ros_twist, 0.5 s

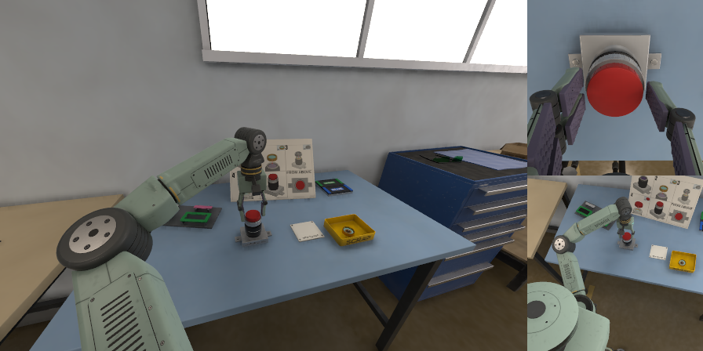R 734 -37 111, 0 0 -100, 10 -99 0, 58. Base. Camera 247 -12 476, 90 -11 -42, -13 -99 0

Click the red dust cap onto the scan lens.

twist: {linear: {x: -0.004, y: 0.017, z: 0.076}, angular: {x: -0.02, y: -0.31, z: 0.00}}
gripper: {position: 0.090}
cmd_vel: {linear: {x: 0.000, y: 0.000}, angular: {z: 0.000}}
